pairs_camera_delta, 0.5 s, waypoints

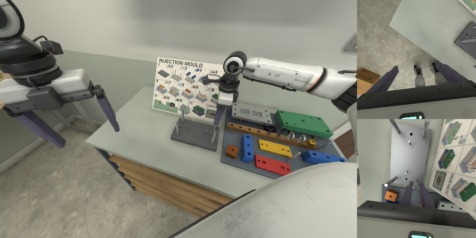R 181 6 563, 0 71 70, 31 -67 68, 24. L -250 42 335, 0 71 70, 92 -28 28, 128. Base. Camera 489, 0 -71 -70

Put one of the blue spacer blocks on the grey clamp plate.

R: position x=+6 y=-34 z=-42 rotation rx=+0.2 ry=+3.9 rz=+3.7 grip=+20 | L: position x=+0 y=+0 z=+0
